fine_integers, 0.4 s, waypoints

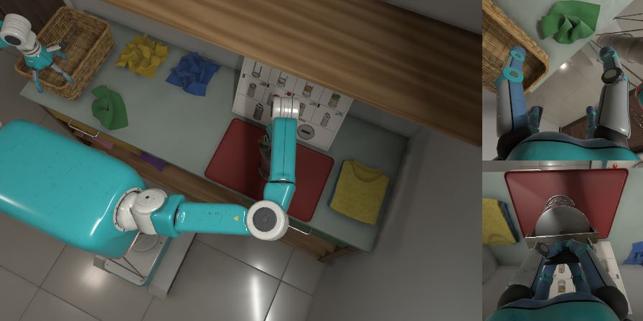R 409 -506 280, 0 -1 -100, 74 68 0, 0, tips 0 -4 123, 5 0 123, 0 4 122, -6 0 124. L 339 298 275, -1 0 -100, 0 -100 0, 126, tips 0 73 123, 73 0 123, 0 -73 123, -73 0 123. Base. Camera -44 -583 1330, 31 14 -94, 40 -92 0
40917,-50555,27961,12611,28728,-79,0,0,-428,12304,539,0,12334,0,422,12235,-556,0,12373,33937,29775,27508,31386,54,-95,12610,0,7271,12312,7278,0,12309,0,-7278,12309,-7277,0,12309,0,0,0

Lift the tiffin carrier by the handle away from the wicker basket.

40221,-55346,28440,12596,28693,-154,0,0,3061,8716,-3734,0,6851,0,-3680,7182,3815,0,6790,33887,29850,27502,31380,54,-103,12610,0,7274,12311,7282,0,12307,0,-7282,12307,-7282,0,12307,0,-2,0
